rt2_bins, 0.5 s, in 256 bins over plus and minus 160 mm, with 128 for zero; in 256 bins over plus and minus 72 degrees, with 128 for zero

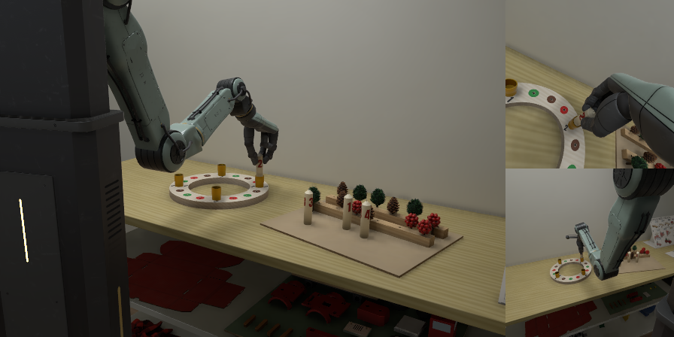R 685 -168 116, 3 -2 -100, 84 -55 3, 12, tips 20 39 148, 31 70 150, 9 70 149, -13 52 68. Base. Camera -813 -559 506, 93 26 -26, 27 -96 1

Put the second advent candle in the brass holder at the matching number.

0 128 128 127 128 128 128 213 125 105 135 130 143 132 129 141 133 128 128 128 128 128 128
